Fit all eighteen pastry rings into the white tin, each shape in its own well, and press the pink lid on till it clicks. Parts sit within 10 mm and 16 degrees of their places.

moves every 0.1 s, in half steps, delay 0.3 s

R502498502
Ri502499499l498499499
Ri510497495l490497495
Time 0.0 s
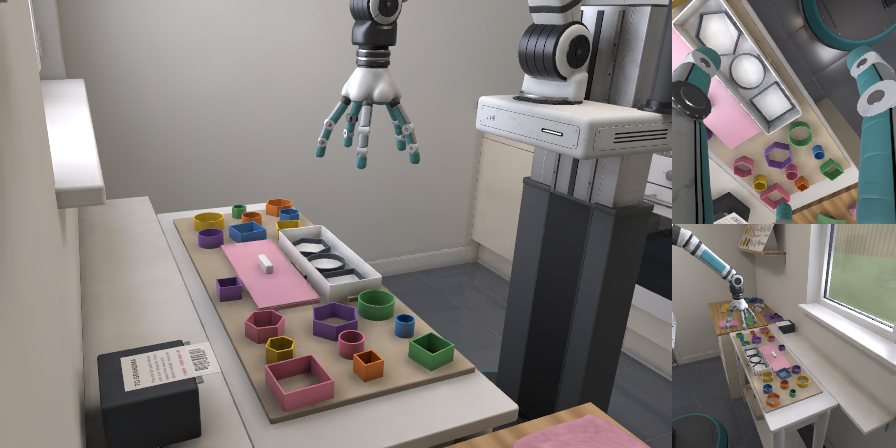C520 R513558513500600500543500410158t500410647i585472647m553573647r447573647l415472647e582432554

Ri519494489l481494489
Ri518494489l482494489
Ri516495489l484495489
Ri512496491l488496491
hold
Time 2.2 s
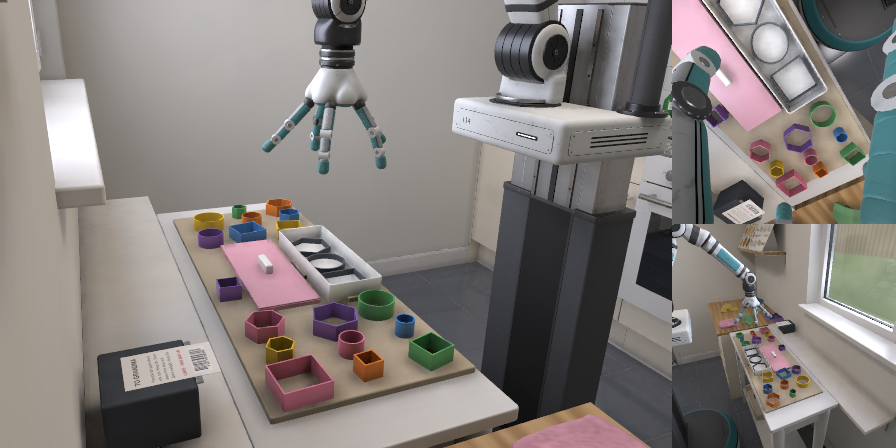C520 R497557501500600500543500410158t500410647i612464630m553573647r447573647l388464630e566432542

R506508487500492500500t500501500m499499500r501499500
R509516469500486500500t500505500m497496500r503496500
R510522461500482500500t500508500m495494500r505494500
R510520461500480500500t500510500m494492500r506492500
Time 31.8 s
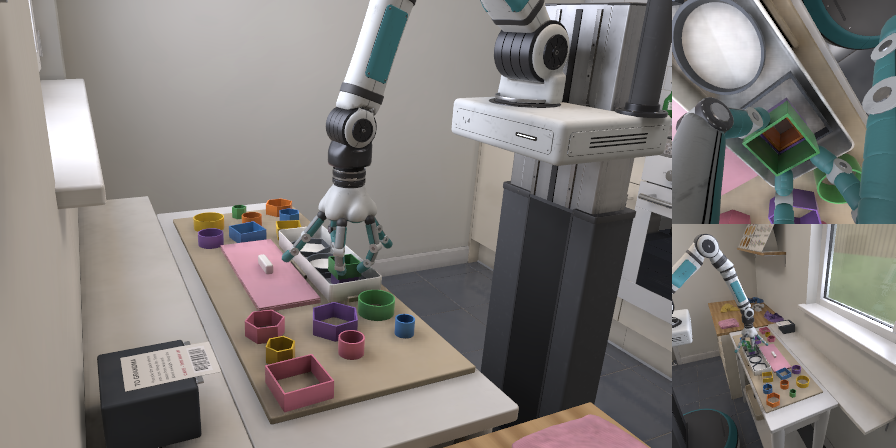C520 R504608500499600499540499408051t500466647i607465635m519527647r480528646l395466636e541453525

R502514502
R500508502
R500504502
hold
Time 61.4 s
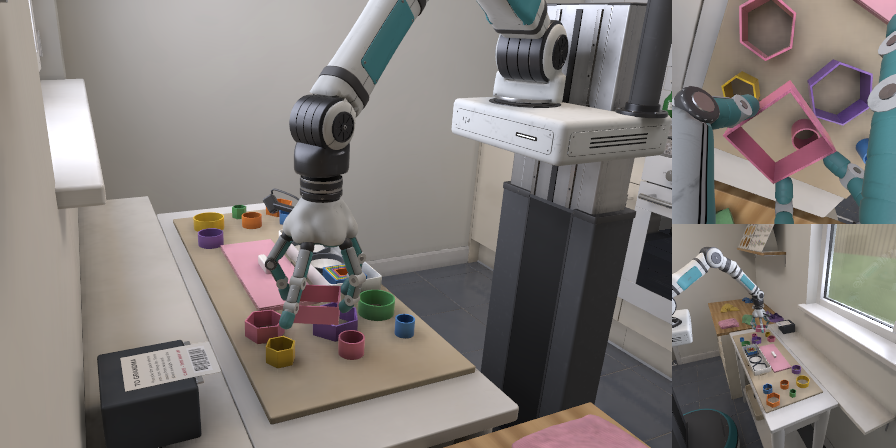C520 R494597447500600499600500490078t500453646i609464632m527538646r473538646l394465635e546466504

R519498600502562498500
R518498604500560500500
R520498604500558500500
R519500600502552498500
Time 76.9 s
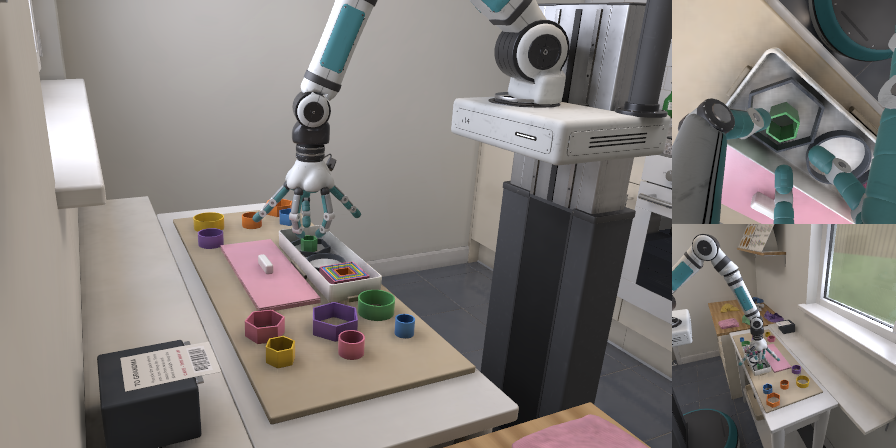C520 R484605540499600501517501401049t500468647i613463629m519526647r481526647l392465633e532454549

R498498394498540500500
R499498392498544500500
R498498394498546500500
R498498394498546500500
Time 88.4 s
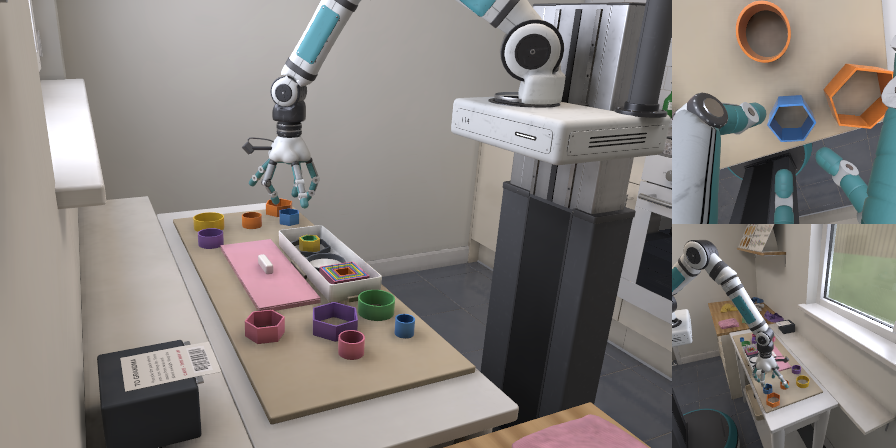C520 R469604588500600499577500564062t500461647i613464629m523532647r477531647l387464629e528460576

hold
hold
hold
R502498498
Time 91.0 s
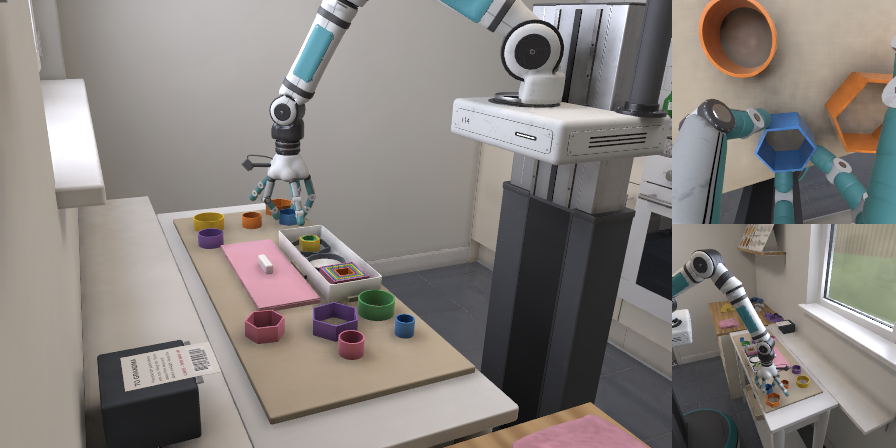C520 R468615590500600500580500561049t500468647i613464629m519527647r481526648l387464629e523467577

R505436493498490500500i496501503
R512420478498474500500
R517432458500458500500i499500501l502500501
R524462437500444500500i499500501
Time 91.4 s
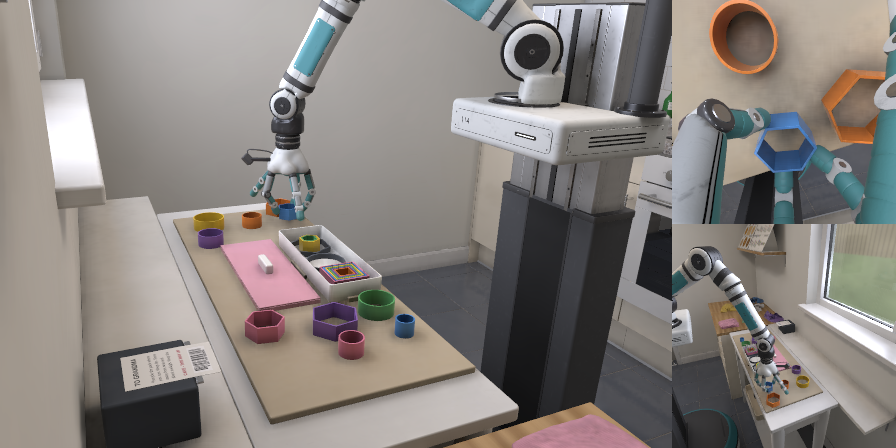C520 R468609590500600500579500561049t500467647i610464632m519526647r481526647l391465633e525464577

R528486425500438500500
R526494427500436500500i500501500
R527498429500436500500i500501500r501498499
R527498431500436500500
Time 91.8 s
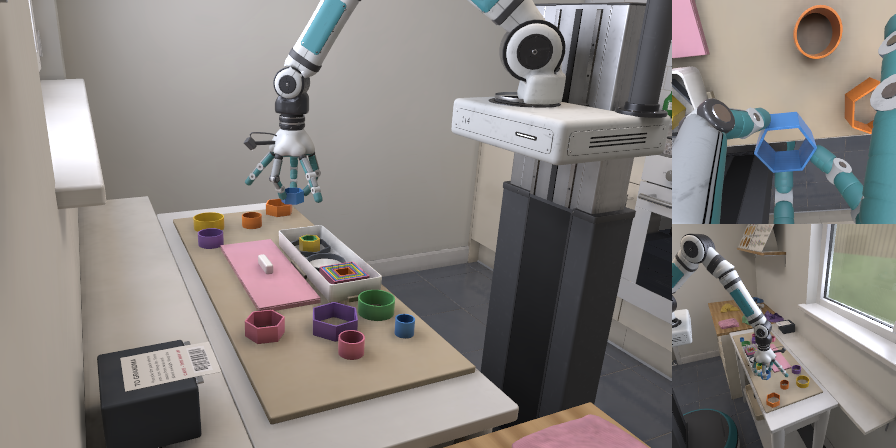C520 R472598581500600500559500581049t500467647i608465633m519526647r481526647l393465634e532454571

R527498429498438500500
R528498427498438500500
R528502425500440500500
R530506424500444500500
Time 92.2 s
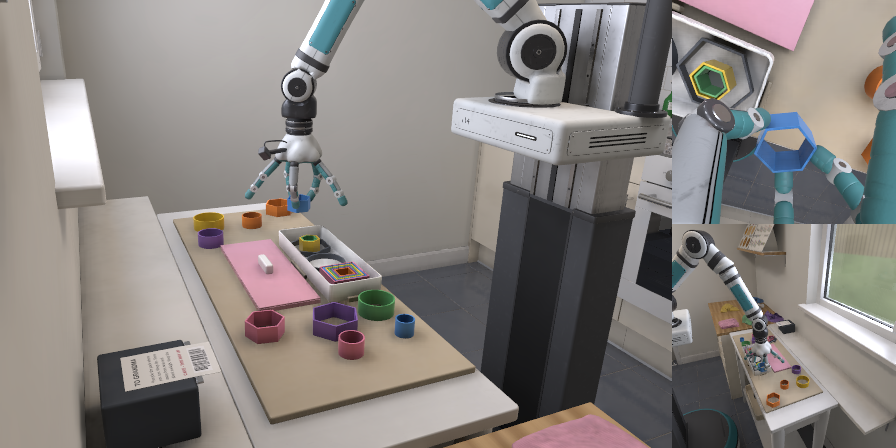C520 R477598564500600500508500600049t500467647i607466634m519526647r481526647l394465634e534450563

R526514435498458500500
R516524460498478500500
R509524483500492500500
R503512494
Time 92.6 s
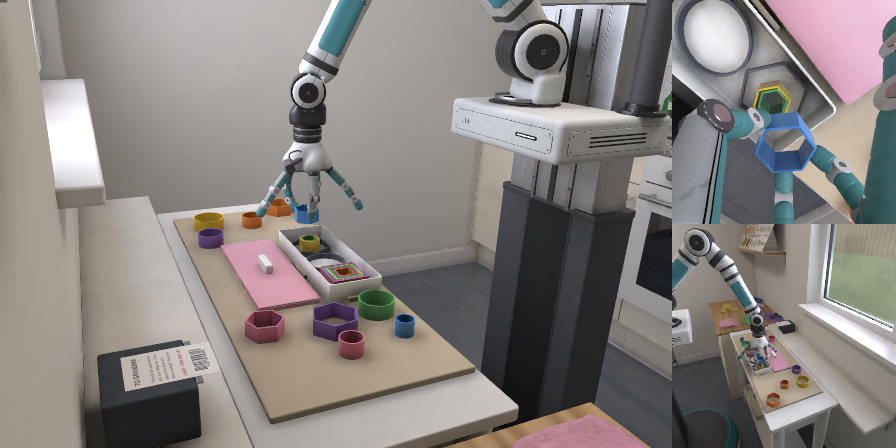C520 R483599547500600500465500594049t500467647i607466634m519526647r481526647l394465634e536449554

R502500500498500500500
hold
hold
hold
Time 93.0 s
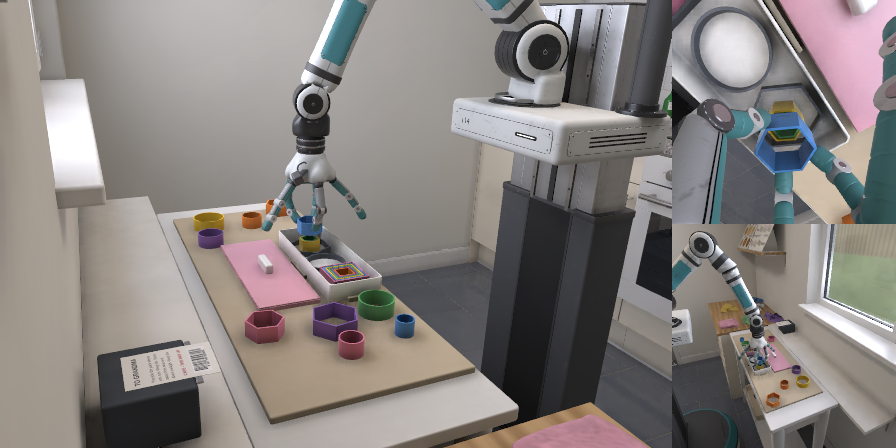C520 R485603543500600500459500591049t500467647i607466634m519526647r481526647l394465634e534451550

hold
hold
R499500504
hold
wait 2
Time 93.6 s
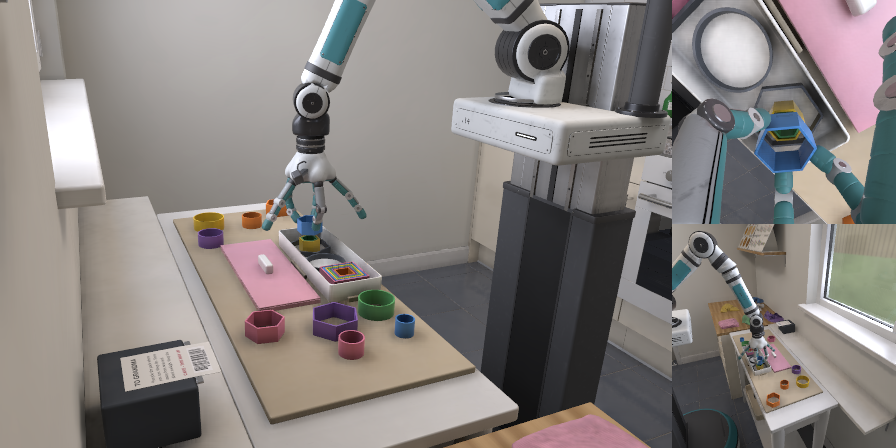C520 R485603543500600500459500591049t500467647i607466634m519526647r481526647l394465634e534451551

R504506501500500502500
R504512501497502504500
R502514500
R500512500
R502514500
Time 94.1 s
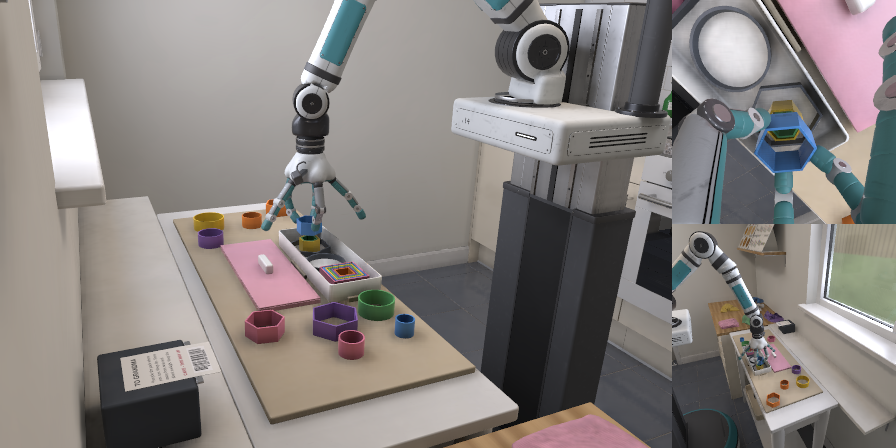C520 R484603543500600500459500591049t500467647i607466634m519526647r481526647l394465634e533451551

R502516500
R502516500500498500500
R500516500
R502518502
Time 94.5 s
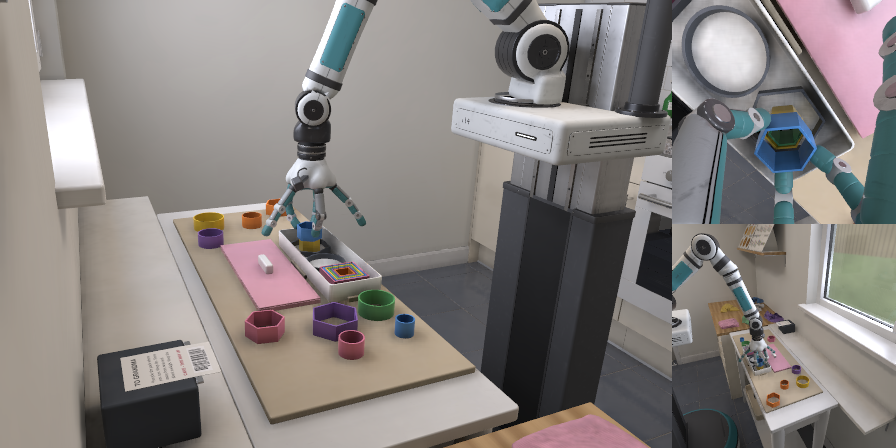C520 R485607543499600499460501592049t500467647i607466634m519526647r481526647l394465634e532453551

R502520502
R502516502
R502510500
hold
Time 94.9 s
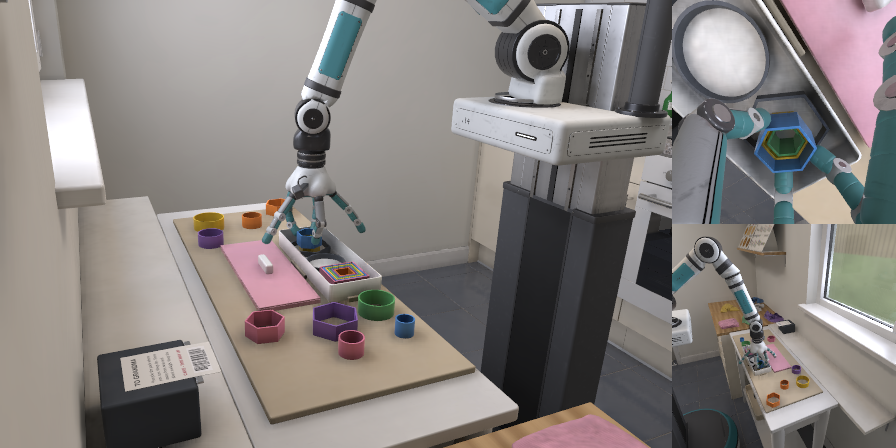C520 R485611543499600499459501591049t500467647i607466634m519526647r481526647l394465634e529456550

hold
hold
Rt500502500m500499500r501499500
Rt500501500m499500500r500500501
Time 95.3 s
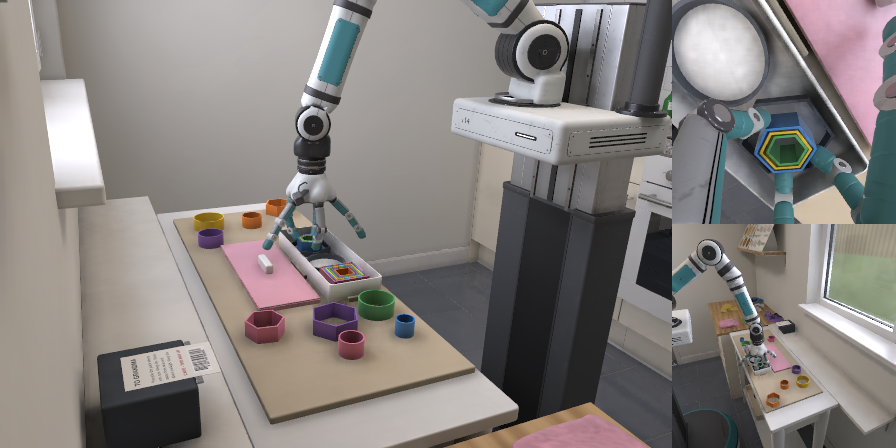C520 R485614543499600499459501591049t500467647i607466634m519526647r481526647l394465634e527458550

Rt500499500m500501500r500501500
Rm501501500r499501500
Rt500498500m501501500
Rm501501500r499501500
Rt500495500i501499499m503504500r497504500l499500499
Rt500493499i503499497m505506499r496506499l496499497
Rt500493499i504498496m505506499r495507499
Ri504498496l496499497
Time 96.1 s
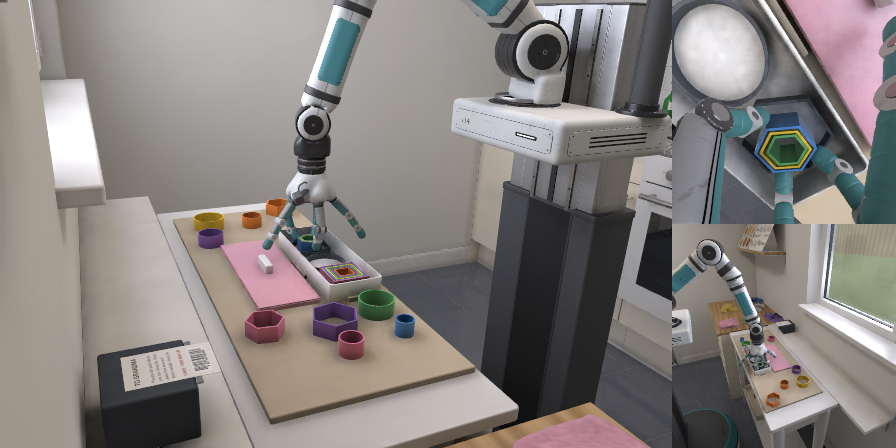C520 R485613543499600499459501591052t500466647i607466634m520528647r480527647l394465634e528458550

Ri503499497r498503500l497499498
hold
R500486502l499500499
R500462500
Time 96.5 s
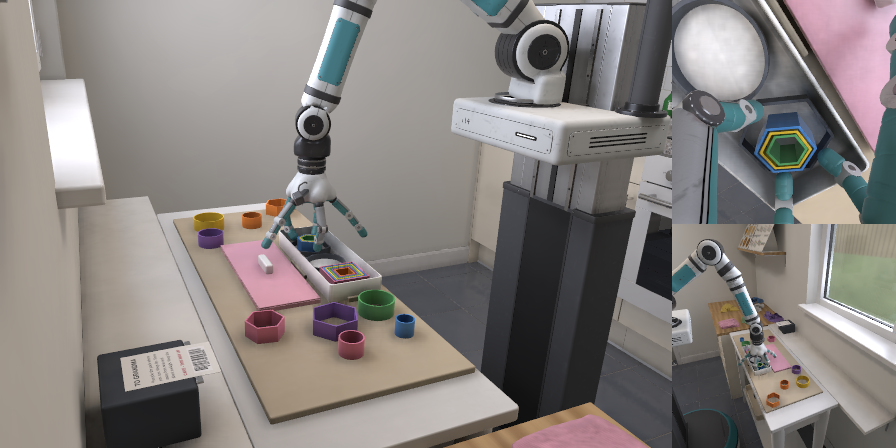C520 R485613543499600499459501591067t500458647i610464631m524533646r476533646l390464631e528458550

R499446482500492500500
R496444451500478500500
R492460422500468500500l498499498
R488480407500460500500
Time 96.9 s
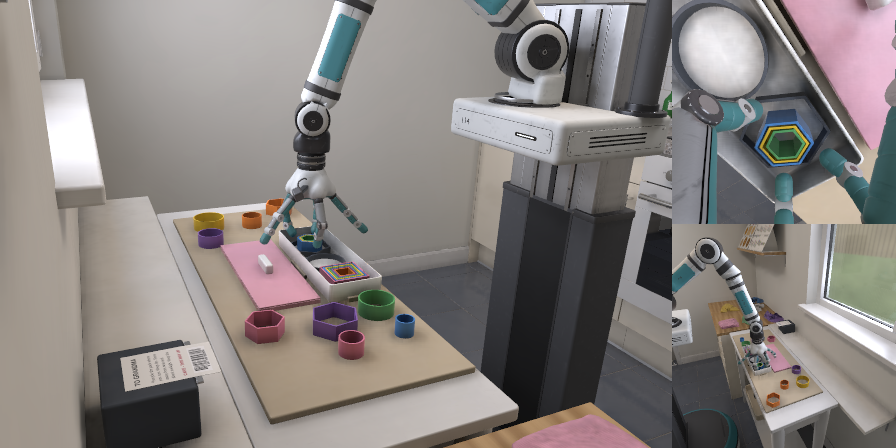C520 R484611543499600499459501591070t500457646i612464629m525535646r475535646l388464630e530456550

R487494401500454500500
R487498399500450500500l496499496
R487498401500448500500
R489498401500446500500
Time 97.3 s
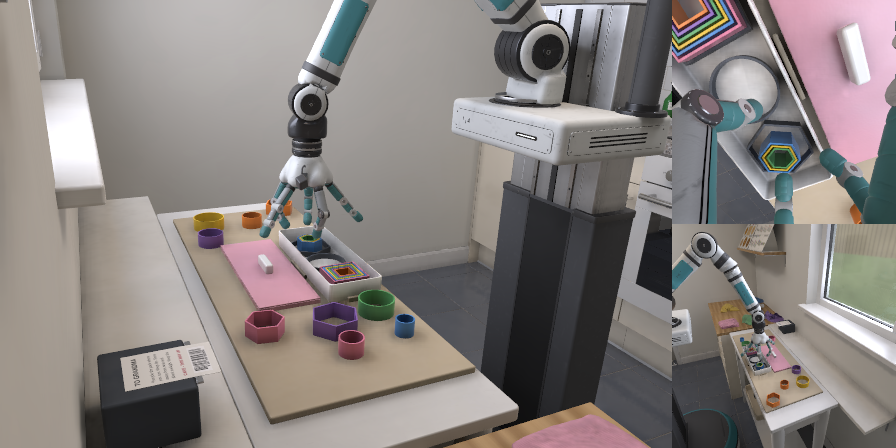C520 R482602528499600499440500580070t500457646i612464629m525535646r475535646l391464632e534452543

R489498401498444500500l497499498
R487498401498444500500
R487500401500444500500
R487500401500446500500
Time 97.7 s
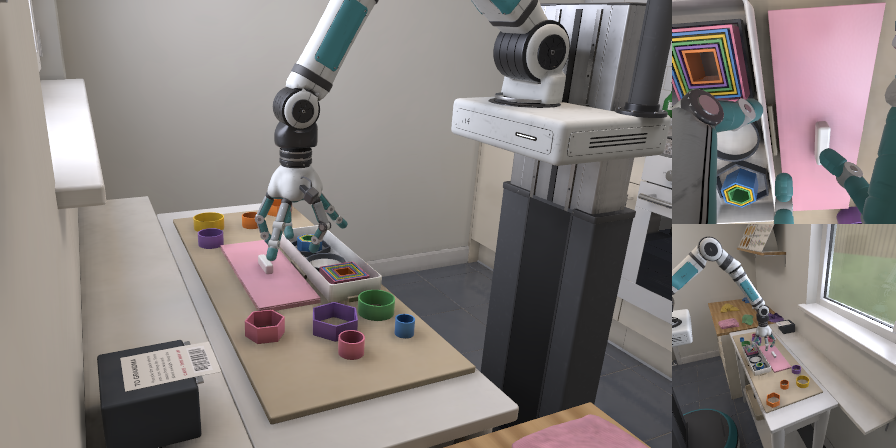C520 R479601506499600500414500551070t500457646i612464629m526535646r475535646l390464632e534456531

R487498401500450500500l499500499
R487496401500452502500
R488500405498458502500
R490504411498464500500
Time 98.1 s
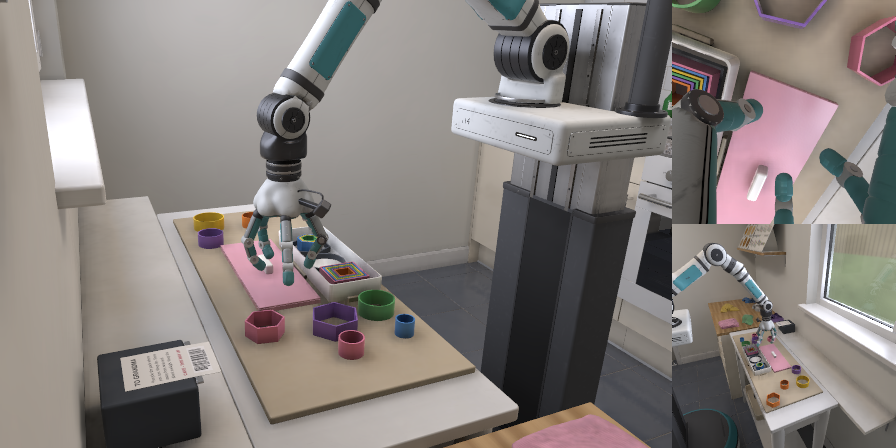C520 R476602484500600500401500511070t500457646i612464629m526535646r475535646l388464630e534463521

R491512430500474500500
R493520454500488500500
R497518479498496500500
hold
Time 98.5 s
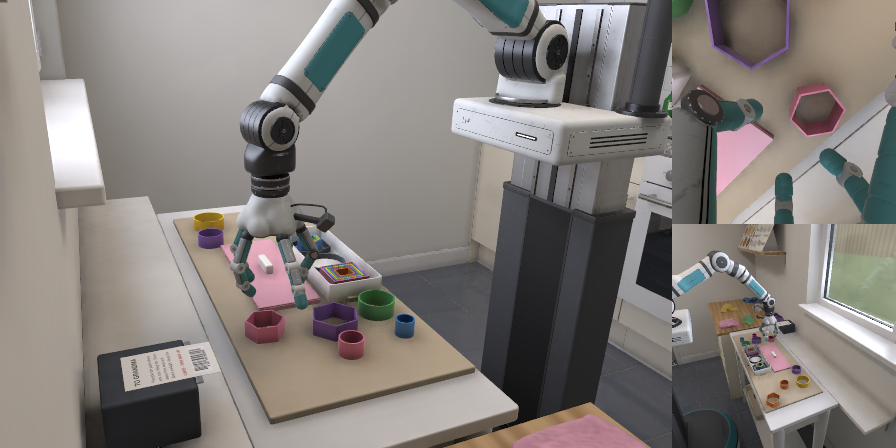C520 R473602465500600500402500482070t500457646i612464629m526535646r475535646l388464629e534473511

hold
hold
hold
R502518500
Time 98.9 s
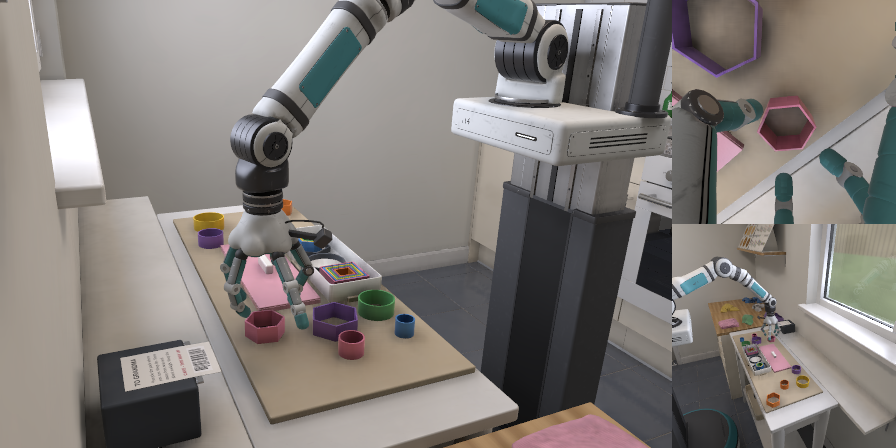C520 R472606456500600500404500473070t500457646i612464629m526535646r475535646l388464629e533479507

R502534498
R502540498
R500532500
R501518504
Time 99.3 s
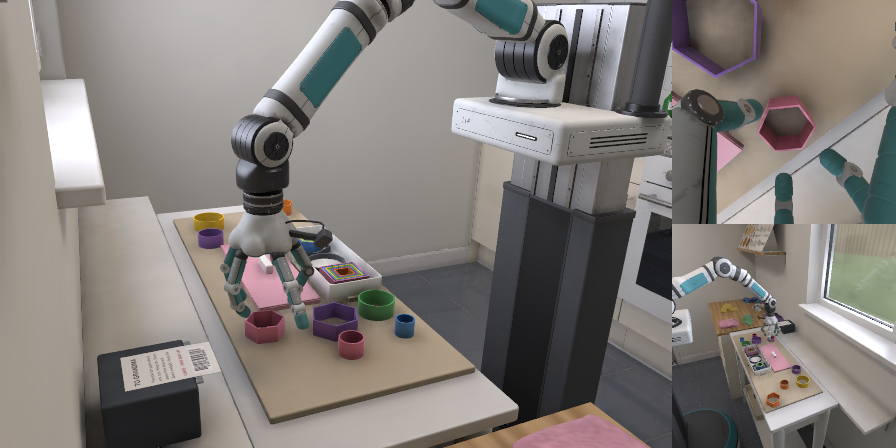C520 R472607456500600500404500473070t500457646i612464629m526535646r475535646l387464629e533480507

R501504504
hold
hold
hold
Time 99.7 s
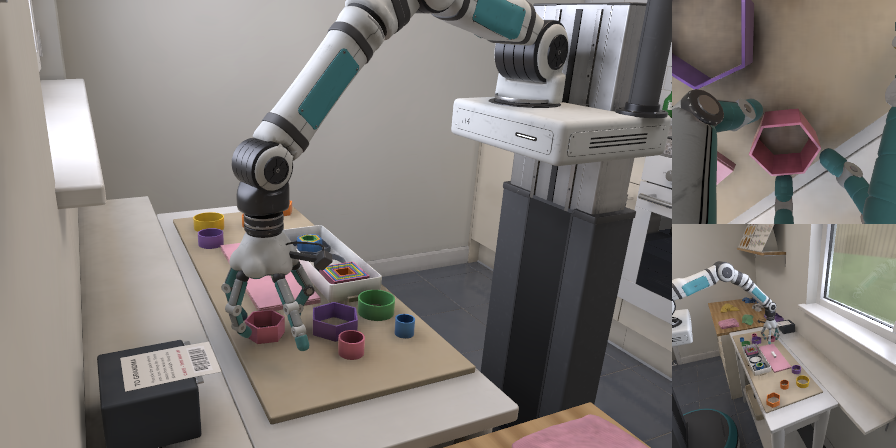C520 R472614455500600500404500473070t500457646i612464629m526535646r475535646l387464629e531485506

R500498502t500501500i501500500m499499500r501499500
Rt500505500m497497500r503496500
hold
Rt500505500m497497500r503496500
Rt500504500m498497500r503496500
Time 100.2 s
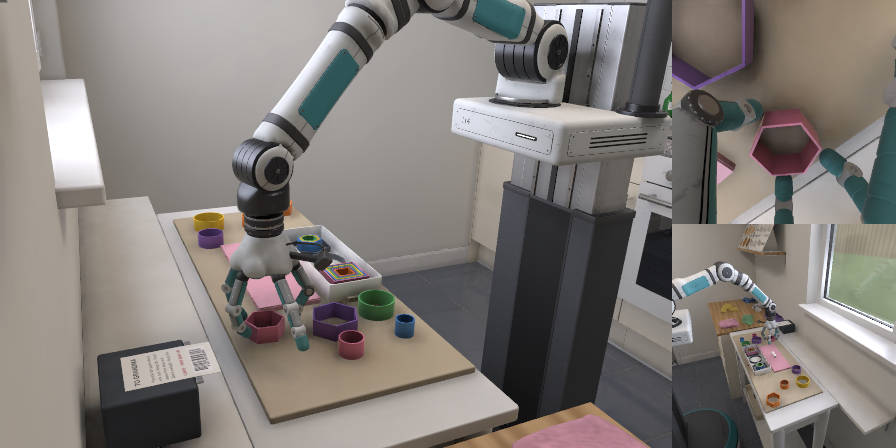C520 R472614455500600500404500473069t500458646i613463629m525534646r475534646l387464629e531485506

Rt500505500m498496500r503496500
Rt500499500m498496500r500501500
Rt500501499m500499500r501499499
R502494502t500503499i498500501r501498499l502501502
R502470502i497500502l503501503
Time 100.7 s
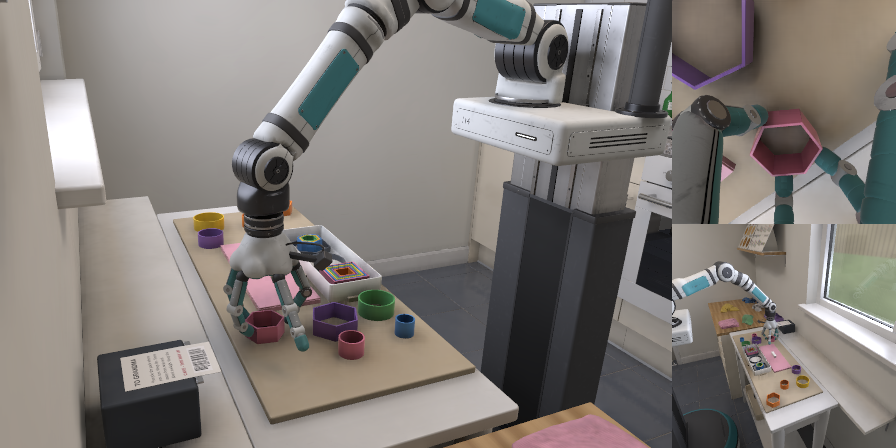C520 R472614455500600500404500473058t500464647i613464629m522530646r478530647l387464629e531485506

R501444504500502500500i497501502l504501503
R505424523500512500500i497501503m499499500l504501503
R507422546500524500500
R511446575500534500500t500502499i497501502m499499499l501500502
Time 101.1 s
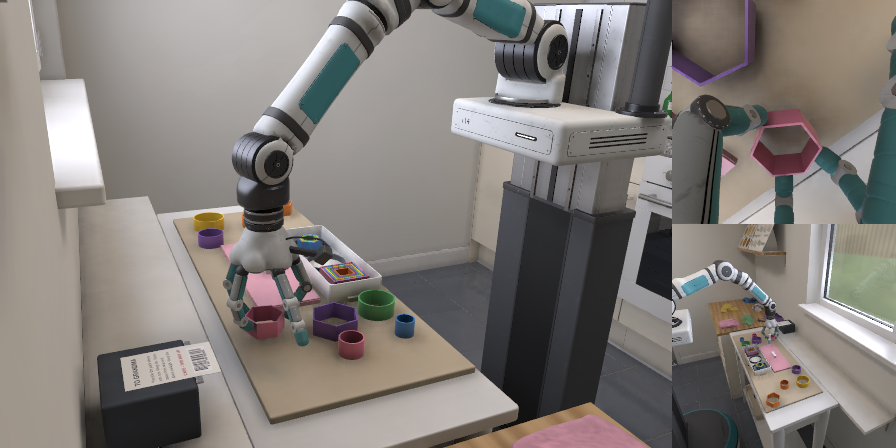C520 R472610455500600500404500473058t500464647i610464631m522530647r478530646l389464631e532483506

R513478597500542500500
R514496607500550500500
R515498610500554498500
R515498610502556498500
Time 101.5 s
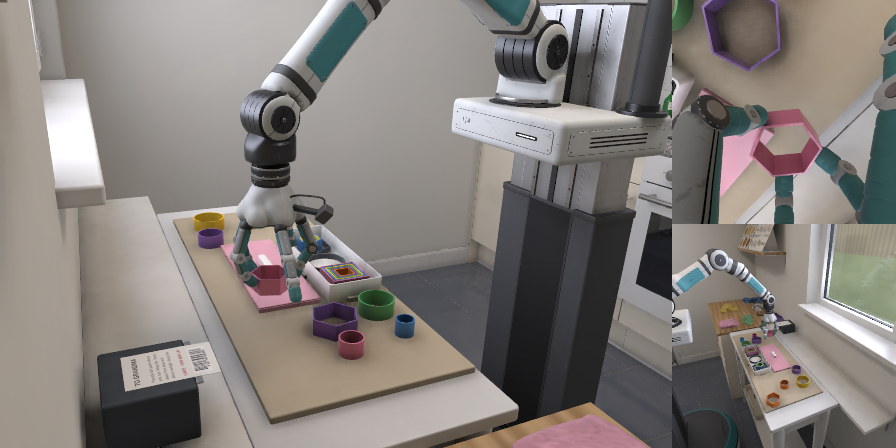C520 R474598467500600500400499493058t500464646i607465634m522530647r478530646l392465633e535469513

R515498610502556500500t500502500l499500499
R515498610500558500500
R515498610500558500500
R515498610500556500500l501500501
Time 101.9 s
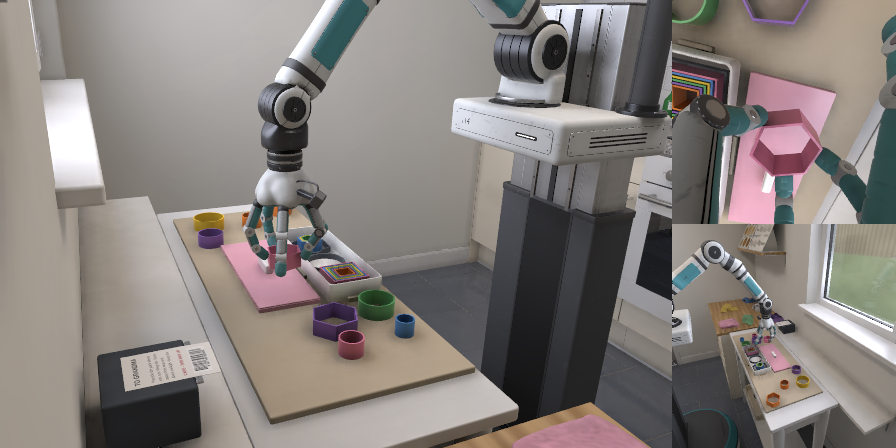C520 R477598490500600500406500533058t500464646i606465634m522530646r478530646l393465634e536459523

R515498610502554498500
R515498610502552498500
R516500608500546500500l499500499
R516504604500538500500
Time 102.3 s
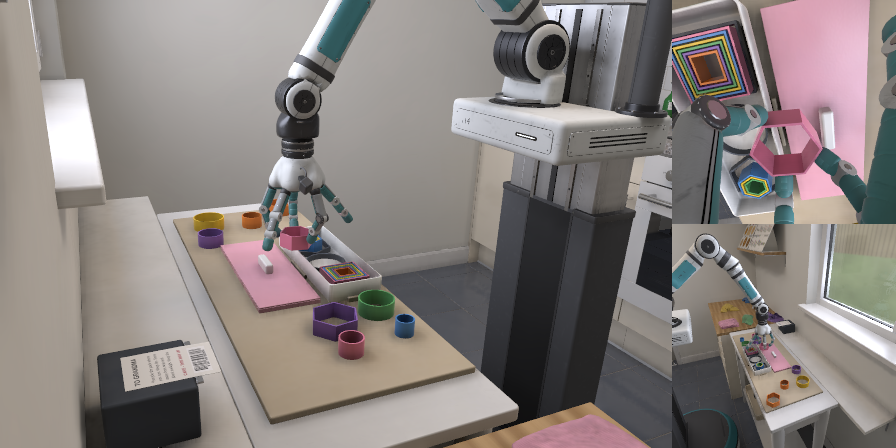C520 R481598514500600499428500570058t500464647i606465634m522530646r478530646l392465634e536453535

R514508593502532500500
R510520564502518500500l501500500
R507528535
R504520515
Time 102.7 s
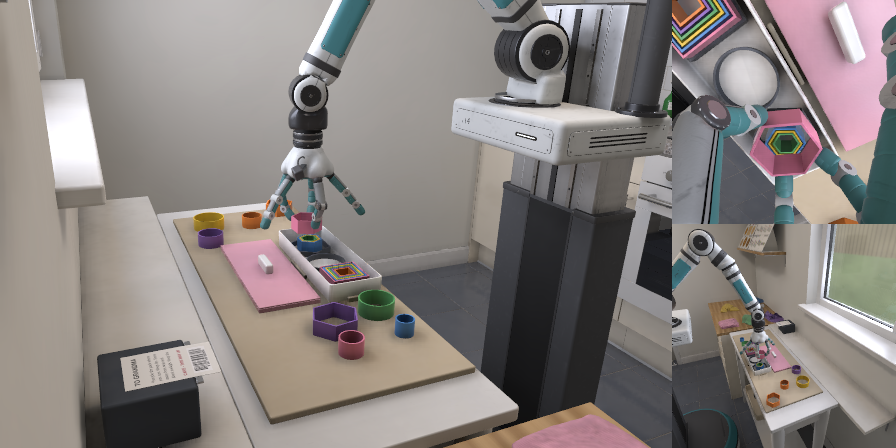C520 R484598536500600499455501589058t500464647i606465634m522530646r478530646l392465634e537449546

hold
hold
hold
R500504500
